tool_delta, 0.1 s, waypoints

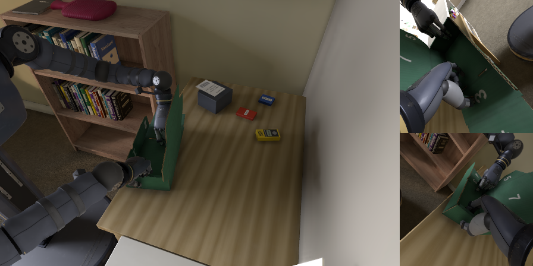R -200 682 455, 14 99 4, 12 -5 99, 9, tips 16 36 123, 24 59 125, 6 60 124, -9 43 53, -22 42 51. L -138 711 685, 18 98 4, 16 -7 98, 41, tips 12 -10 124, 14 -89 117, 6 -44 76, -10 -40 68, -20 -37 69. Base. Camera 1505, -1 71 70, 100 1 0

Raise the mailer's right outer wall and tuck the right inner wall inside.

R500500506501503500510t500491501i500509501m500509501r500499504l501499501 L498500501504502488499t504507500i502517491m500500500r500500498l500498490 B500500500
